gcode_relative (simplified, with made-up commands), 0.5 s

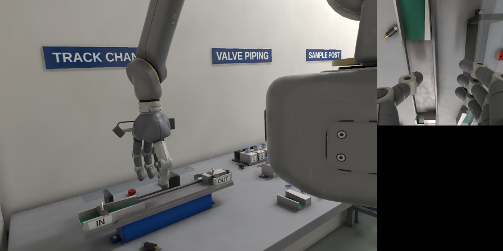R 544 -176 114, 0 0 -100, 86 -51 0, 64, tips 0 -45 176, 30 43 178, 0 43 178, -30 43 178. Base. Camera 111 346 361, 51 -84 -17, -86 -51 -7

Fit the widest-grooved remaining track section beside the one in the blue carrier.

G91 G1 X-7.4 Y-121.9 Z0.1 A0.1 B-0.1 C-5.1 S64.7
